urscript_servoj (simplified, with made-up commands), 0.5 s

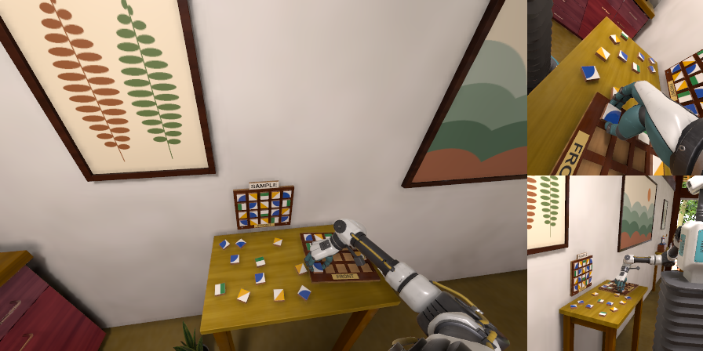R joints -1 52 88 88 -74 -73, 364 -429 31, 0 0 -100, 41 91 0, 33, tips 14 22 124, 23 71 125, 6 71 125, -10 43 56, -22 42 51. Torso joints 454. Base. Camera 72 -45 730, 77 -37 -52, -43 -90 0
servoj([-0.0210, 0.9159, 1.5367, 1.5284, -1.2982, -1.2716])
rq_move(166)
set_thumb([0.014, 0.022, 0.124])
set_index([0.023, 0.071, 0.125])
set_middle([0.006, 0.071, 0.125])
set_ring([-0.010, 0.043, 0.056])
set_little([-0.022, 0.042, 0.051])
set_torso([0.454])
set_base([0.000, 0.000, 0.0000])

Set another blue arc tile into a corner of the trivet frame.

servoj([-0.0210, 0.9172, 1.5374, 1.5291, -1.2985, -1.2706])
rq_move(144)
set_thumb([0.014, 0.019, 0.124])
set_index([0.024, 0.075, 0.125])
set_middle([0.006, 0.075, 0.125])
set_ring([-0.010, 0.043, 0.055])
set_little([-0.021, 0.042, 0.051])
set_base([0.000, 0.000, 0.0001])
